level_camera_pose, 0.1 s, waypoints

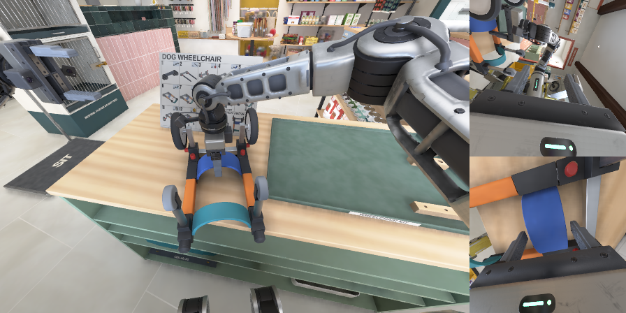R -51 346 347, 0 100 1, -11 -1 99, 86. L -306 104 343, 98 0 -19, 0 -100 0, 68. Base. Head -7 43. Camera 405, 0 69 73, 100 0 0
R487586337500600501489499599086 L423526336598500481500400500068 B500500500 E500500

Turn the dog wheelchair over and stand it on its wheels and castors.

R487586337500600500490500599086 L424526336598501482500400499068 E500499
